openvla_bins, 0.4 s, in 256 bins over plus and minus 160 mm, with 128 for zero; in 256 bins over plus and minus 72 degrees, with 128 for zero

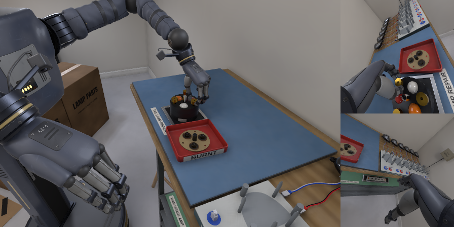R -135 117 328, -1 81 59, 98 11 -14, 96, tips 15 -12 123, 21 106 124, 4 106 125, -13 107 122, -28 104 102. L 89 -50 733, -1 80 59, -71 -42 56, 20, tips 15 -29 124, 24 -64 125, 6 -64 125, -10 -40 66, -21 -39 59. Base. Camera 497, 1 -81 -59

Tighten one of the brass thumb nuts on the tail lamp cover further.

128 128 128 128 128 128 255 128 128 128 128 128 128 128 128 128 128 128 128 128 128 128 129 127 128 127 155 147 2 129 116 124 127 134 126 127 135 125 128 128 125 129 128 126 128 128 128
